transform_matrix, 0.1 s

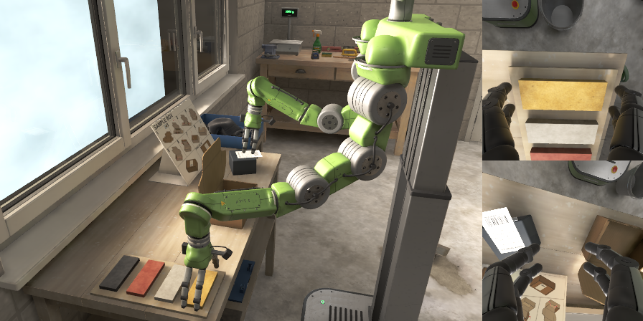R 519 -223 178, 14 8 -99, -26 97 4, 69, tips 19 -43 147, 18 42 146, -18 43 147, -18 -43 147. L 502 441 30, 0 0 -100, 1 100 0, 126, tips 19 85 139, 18 -84 140, -18 -85 140, -18 84 140. Base. Camera 190 1238 822, 22 -88 -43, -97 -24 0
right matrix: -0.956 -0.256 0.143 0.519 -0.247 0.966 0.077 -0.223 -0.158 0.039 -0.987 0.178; gripper: 0.069; thumb: 0.019 -0.043 0.147; index: 0.018 0.042 0.146; middle: -0.018 0.043 0.147; ring: -0.018 -0.043 0.147
left matrix: -1.000 0.009 0.003 0.502 0.009 1.000 -0.004 0.441 -0.003 -0.004 -1.000 0.030; gripper: 0.126; thumb: 0.019 0.085 0.139; index: 0.018 -0.084 0.140; middle: -0.018 -0.085 0.140; ring: -0.018 0.084 0.140
base: 0.000 0.000 0.000

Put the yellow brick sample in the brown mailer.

right matrix: -0.956 -0.256 0.143 0.518 -0.247 0.966 0.079 -0.223 -0.158 0.040 -0.987 0.179; gripper: 0.070; index: 0.018 0.043 0.146
left matrix: -1.000 0.009 0.001 0.502 0.009 1.000 -0.001 0.441 -0.001 -0.001 -1.000 0.017; thumb: 0.019 0.086 0.139; index: 0.018 -0.086 0.139; middle: -0.018 -0.086 0.140; ring: -0.018 0.086 0.139
